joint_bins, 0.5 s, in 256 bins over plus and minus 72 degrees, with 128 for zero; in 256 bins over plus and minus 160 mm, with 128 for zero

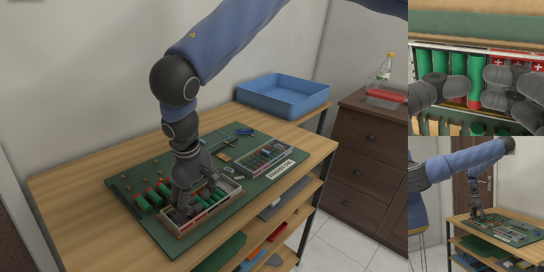R joints 108 13 -121 112 -71 8 97, 644 -34 32, 0 -21 -98, 4 98 -21, 11, tips 0 -17 159, 15 16 160, -15 16 160. Torso joints 639. Base. Camera 288 308 520, 61 -61 -50, -70 -71 1

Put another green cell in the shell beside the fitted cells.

128 128 128 128 128 128 128 23 128 123 130 128 133 129 128 133 129 128 128 128 128
